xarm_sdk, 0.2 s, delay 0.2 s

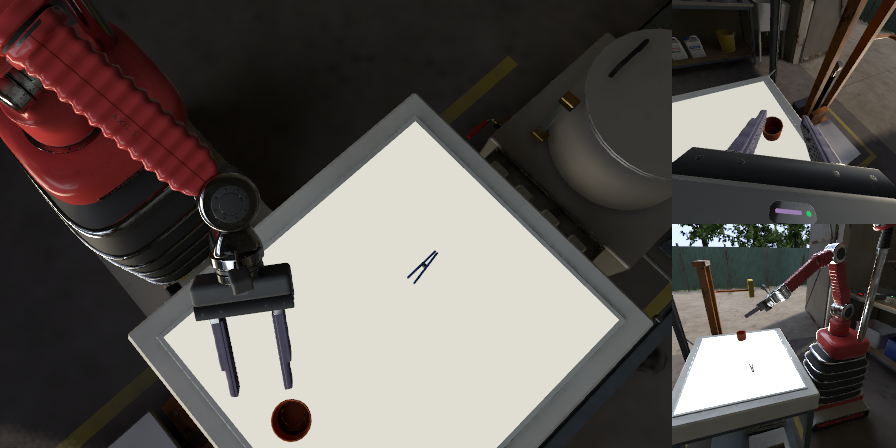R 695 -22 182, 69 -46 -56, -56 -83 -1, 64. Camera 756 62 992, -19 18 -97, 67 74 0
arm.set_servo_cartesian([695.4, -21.9, 182.0, -179.4, -56.0, -34.7])
arm.set_gripper_position(424)

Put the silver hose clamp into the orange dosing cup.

finish()
